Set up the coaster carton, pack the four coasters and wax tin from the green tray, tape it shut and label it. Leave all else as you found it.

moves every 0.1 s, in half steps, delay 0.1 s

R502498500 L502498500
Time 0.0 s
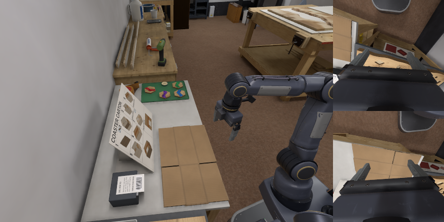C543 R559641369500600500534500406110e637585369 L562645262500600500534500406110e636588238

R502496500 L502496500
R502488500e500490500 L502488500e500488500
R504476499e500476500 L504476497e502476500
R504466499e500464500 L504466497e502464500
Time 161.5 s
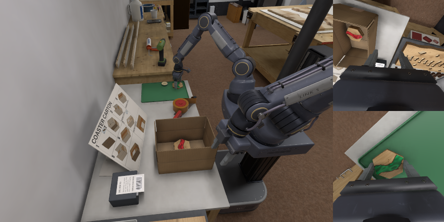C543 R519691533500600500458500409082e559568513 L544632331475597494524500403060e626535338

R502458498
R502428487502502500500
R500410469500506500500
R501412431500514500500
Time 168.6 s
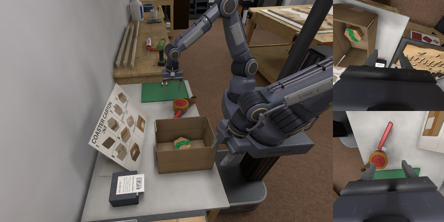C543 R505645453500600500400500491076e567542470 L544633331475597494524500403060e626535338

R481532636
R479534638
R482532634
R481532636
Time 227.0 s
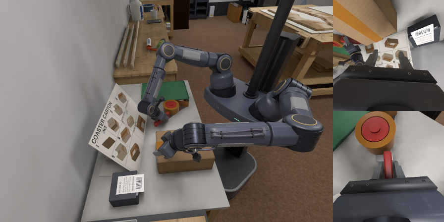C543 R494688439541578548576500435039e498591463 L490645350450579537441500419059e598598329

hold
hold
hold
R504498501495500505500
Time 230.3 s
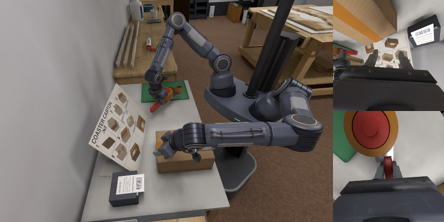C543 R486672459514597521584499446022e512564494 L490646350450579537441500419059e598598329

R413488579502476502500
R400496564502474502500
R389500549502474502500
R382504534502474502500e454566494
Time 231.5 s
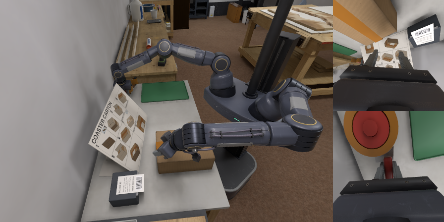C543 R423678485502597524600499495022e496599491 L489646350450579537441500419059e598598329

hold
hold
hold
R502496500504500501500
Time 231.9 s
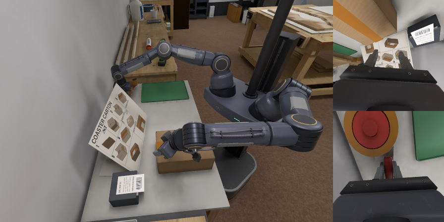C543 R423680485501597524600500495022e495600491 L490645350450579537441500419059e598598329

hold
R504500499
R504510501504500501500
R504522501
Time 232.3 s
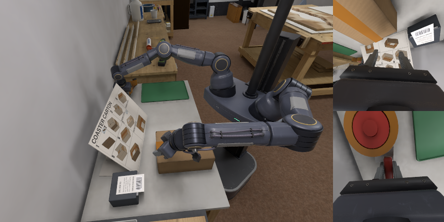C543 R423681485501597525600500495022e495600490 L490646350450579537441500419059e598598329

R504530501506502499500
R504528501
R504518499
R502508502500500502523
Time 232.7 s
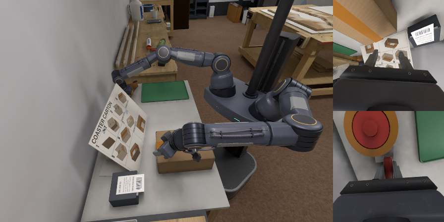C543 R423688485502596527600499495022e494605488 L490646350450579537441500419059e598598329

hold
hold
R504500499
hold
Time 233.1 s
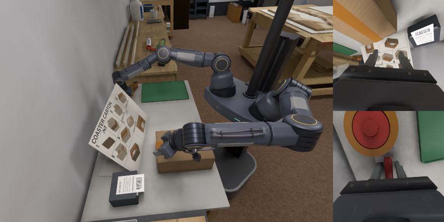C543 R423689485502596527600500495044e494606488 L490645350450579537441500419059e598598329

hold
hold
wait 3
R506496499
hold
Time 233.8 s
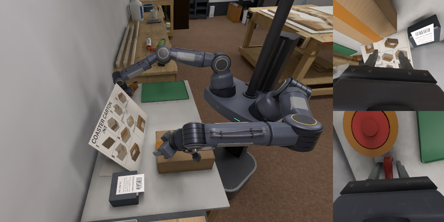C543 R424689485502596527600500495045e494606489 L490646350450579537441500419059e598598329

hold
hold
R504474497
R504448491498500498500
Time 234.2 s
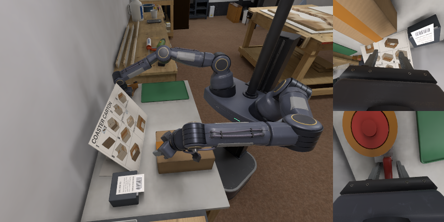C543 R424689485502596527600500495045e494605489 L490646350450579537441500419059e598598329

R518422474484504493500
R535406459467508488500e515454534
R553414449450512481500
R566436441436514475500
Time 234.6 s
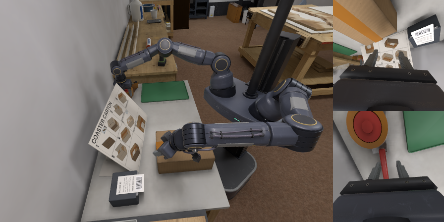C543 R428672479508599511599493491045e497596493 L490646350450579537441500419059e598598329

R569444436428516473500
R565450435428516473495
R551468433427514471500
R534488433432514472490
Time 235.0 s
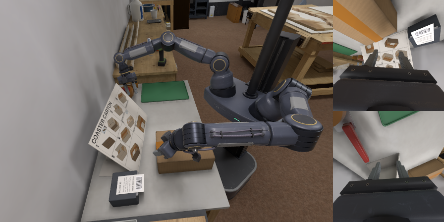C543 R442661465525587459594468491045e501593508 L490645350450579537441500419059e598598329

R519502448447512477500
R510504466464508484500
R507502482480504492500
hold
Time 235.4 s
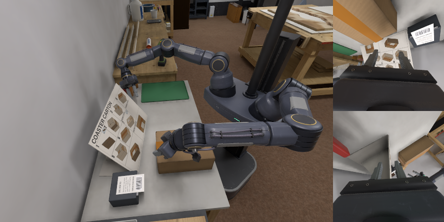C543 R445661455533563430588452498035e501605513 L490646350450579537441500419059e598598329

hold
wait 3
R505504493
R510510486
R514518475498502502500
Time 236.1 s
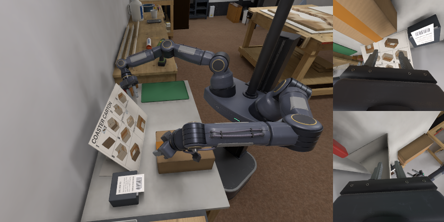C543 R445662454533562429588452498035e501607513 L490645350450579537441500419059e598598329

R519524470
R518526468
R515524471500500500495
R515522471e497518496
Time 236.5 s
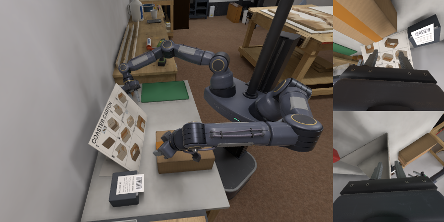C543 R448667448532562428588453498035e501607514 L490645350450579537441500419059e598598329

R515520473
R513516481500502500505
R508508488
R505502495
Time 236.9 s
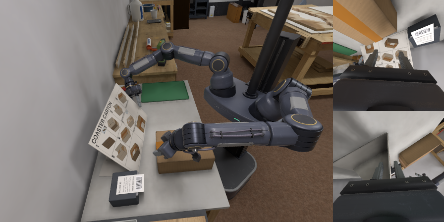C543 R451672442532562428588452498030e501610514 L490646350450579537441500419059e598598329

hold
hold
R502498500500500502470
hold
hold
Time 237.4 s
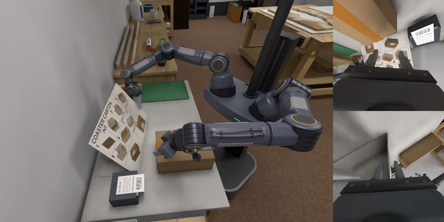C543 R451672442531562428588453497030e501610514 L490646350450579537441500419059e598598329

hold
hold
hold
R502498500500500500500
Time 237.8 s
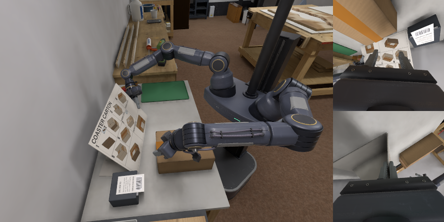C543 R451672442531562428588453498004e501610514 L490645350450579537441500419059e598598329

hold
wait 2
R504500501
R505500503500498502500
R509500506502496502500
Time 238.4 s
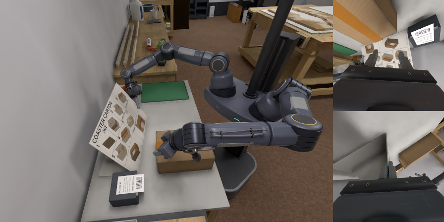C543 R451672442532561428588452498003e501610514 L490646350450579537441500419059e598598329

R512500508502494502500
R514498510503492504500
R514498510503492504500
R514498510502492502500
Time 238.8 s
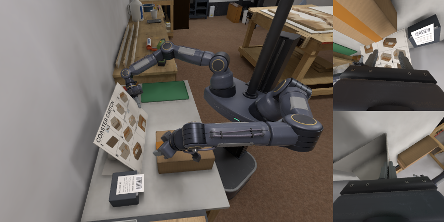C543 R453672443534562429588452501003e501610514 L490646350450579537441500419059e598598329

R514498510502492502500
R514498508502492502500
R514498508502492502500
R511498506
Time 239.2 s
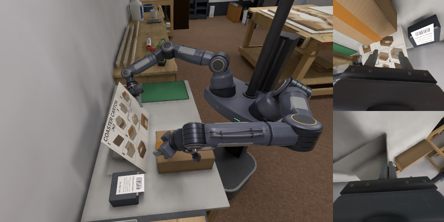C543 R455672445538562431588452505003e501609515 L490645350450579537441500419059e598598329

R509498504502496502500
R505498503502496502500
R504498501
R504498499500498502500
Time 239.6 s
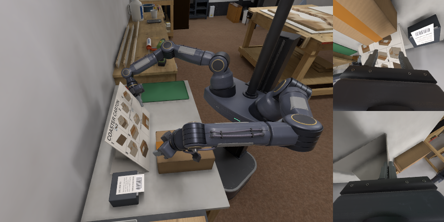C543 R456672446539562432588453507003e502609515 L490645350450579537441500419059e598598329

hold
hold
R504498499500498502532
hold
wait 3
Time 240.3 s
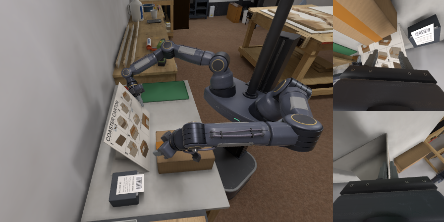C543 R456672446539563432588453507015e502609515 L490646350450579537441500419059e598598329

R502498500
hold
hold
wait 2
R498488509 L504476499
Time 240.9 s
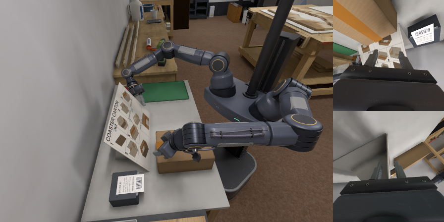C543 R456672446539563433588453507035e502609515 L490646350450579537441500419059e598598329

R490476522 L504456497498500502500
R485460539502502500500 L502444487486504513500
R489446549504504501510 L499450476473508521500
R520442539513510504500 L500476469466510527500
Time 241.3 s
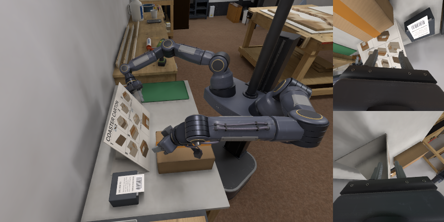C543 R453666452538564433588453506035e502607516 L489636348446578532440491421059e599594329

R555444524523518504500 L500506465463512529500
R582444515529524505520 L499522462460512534500e535512479
R595446508532528506500 L498526460458512534500e535516479
R604448501534532508505 L498528460454514537500e531514482
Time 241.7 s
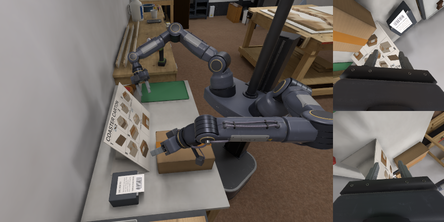C543 R466654458527576441589457485055e513585525 L488638340431570516439455434059e606592326

R606454488534534510500 L497530462454514537500e526510487
R602464479532534510500 L498530466457512532496e517504493
R583476476526530509500 L497524474466508525500e504492501
R567484477522526508500 L497520482473506521500e500502500
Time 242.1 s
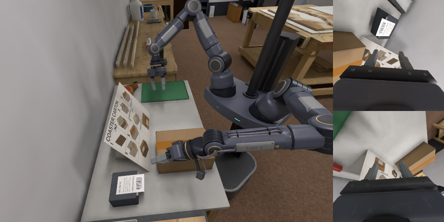C543 R487645454507590458584472453060e536554519 L487645332416554503450423460059e612594323

R561486478520522506500 L496520489475506519481e508544486
R568484473520524508500 L496530491473506517500e517608472
R574484470522528510500 L492534487469504518500e518646474
R575484467523530512500 L489538484467502518495
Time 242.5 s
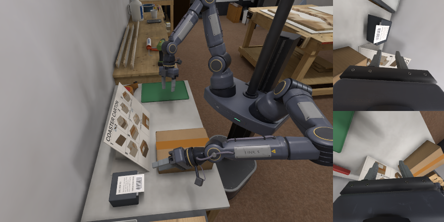C543 R501643449494596472574486434060e551540507 L486651330409542498460411479040e614604321

R564486474520526508500 L490534490470500516500
R544488484513518506500 L493524495480498512500
R521494494507510503500 L496514499489498506500
R508498499
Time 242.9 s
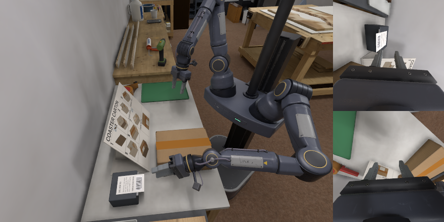C543 R513640444484598487562500422060e561536501 L484658328405531491469405496035e616629320

hold
hold
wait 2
R501500504 L501498504
hold
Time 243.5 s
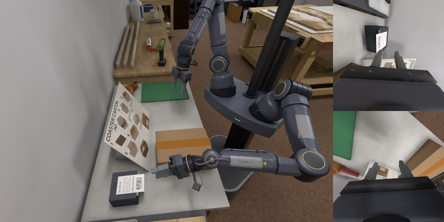C543 R513640443484598488562500422060e560536501 L483658328405531490469405497035e616631321

R501500504
hold
hold
L500498502
L496508501
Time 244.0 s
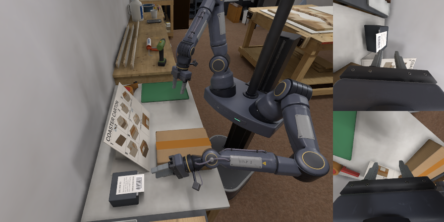C543 R513640444484598487562500421060e560536501 L483658328405531490469405497035e616632321

L490522500
L482540499e481538516
L475550497e473546521
L469550498e466536523
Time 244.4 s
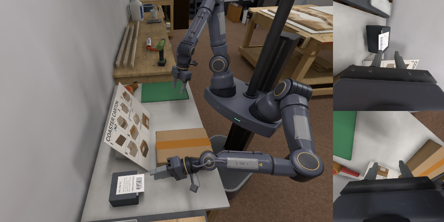C543 R513640444484598487562500421060e560536502 L481663328405531490469405497035e613636323

L465542498e462524524
L463528497e459510522
L465516496e461504520
R502498502 L473508497e468502516
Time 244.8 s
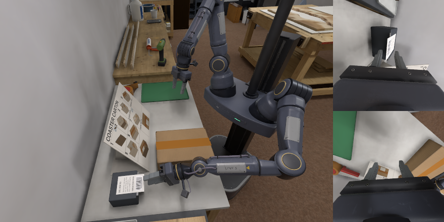C543 R513640444484598487562500421060e560536502 L473672327405531490469405497035e606641327

L482504499e478500512
Le489500506
hold
L502498500
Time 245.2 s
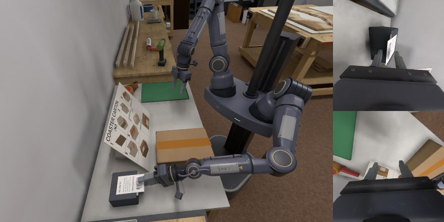C543 R513640444484598487562500421060e560536501 L468674327405531491469405497035e601642330

L502498500500502500465
hold
hold
hold
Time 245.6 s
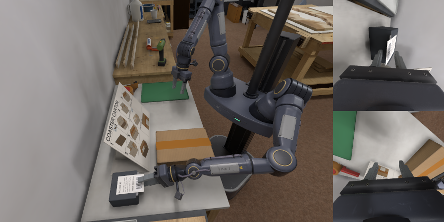C543 R513640444484598487562500422060e560536502 L468674326405531491469405497035e601640330

hold
hold
hold
hold
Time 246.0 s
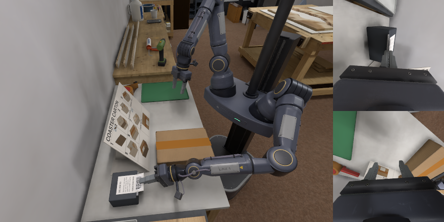C543 R513640444484598487562500421060e560536502 L468672326405530491470405497000e601640330

hold
L506502501
L509492502
L517470503
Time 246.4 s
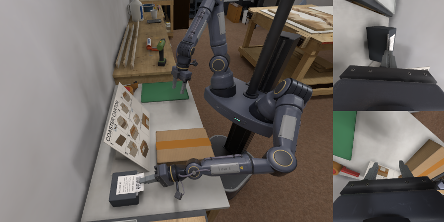C543 R513640444484598487562500422060e560536502 L468672326405529491471404497000e601641330

L523444504
L523426502e518458478
L521422504e518448478
L524416510500500498500
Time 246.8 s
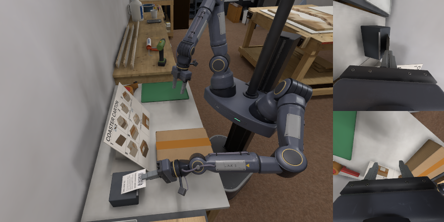C543 R513640444484598487562500422060e560536501 L472662327405531491469405497000e605634326

L533416522499500496500
L547426544500500492500
L559442564501500486500
L566460579503502483500e528450489
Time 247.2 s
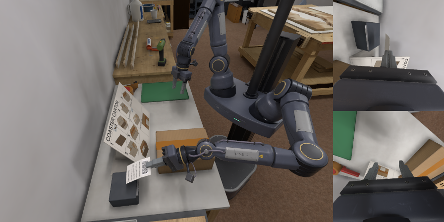C543 R513640444484598488562500422060e561536501 L479645332406534491466406497000e611621321

L572470590503502481500
L572476592502502479500
L572476592502502479500e507444503
L573474594502500479500e501446506
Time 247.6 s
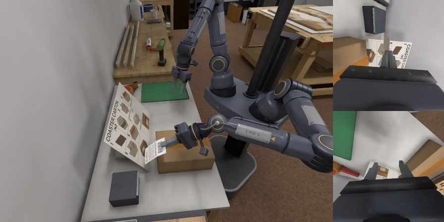C543 R513640444484598487562500421060e560536502 L494638350412547492453412496000e616609319

L572476592502500479500e494444511
L573474594502502479500e489440516
L570478591503502481500e485444519
L553500575501502484500e477466517
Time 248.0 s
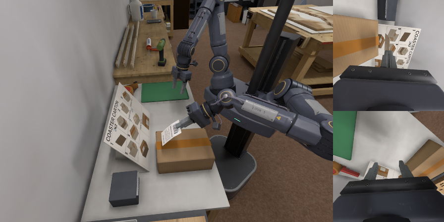C543 R513640444484598488562500422060e561536501 L510632370420560493441420495000e615596322

L535524558502502487500e470490514
L515532534e475508507
L500528510502500498500e486516501
L498516502e494512499
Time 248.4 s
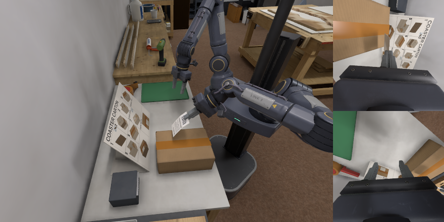C543 R513640444484598487562500421060e560536502 L518636382425566494434425495000e611593324

hold
hold
L500508500
L500520498
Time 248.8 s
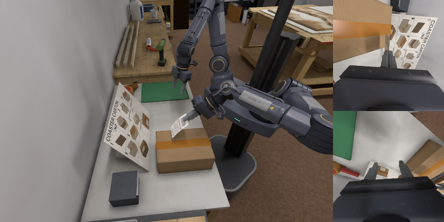C543 R513640444484598487562500422060e560536501 L518638382426567495433426495000e610594324

L499532496
L500542498
L508544500e497532494
L518538501498500500500e504530491
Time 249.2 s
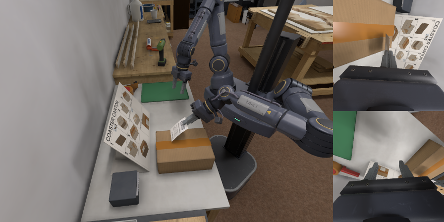C543 R513640444484598487562500422060e560536502 L517645382426567495433426495000e609598324

L525534501e508528490
L527532503
L525532503
L523534502
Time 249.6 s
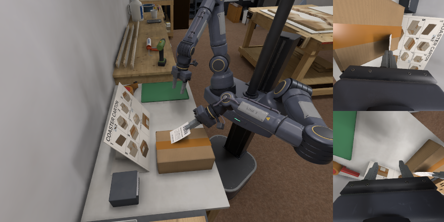C543 R513640444484598487562500422060e560536502 L522653382426567494433426495000e610604322

L519534503
L514530501
L511522502
L506514501500500498520
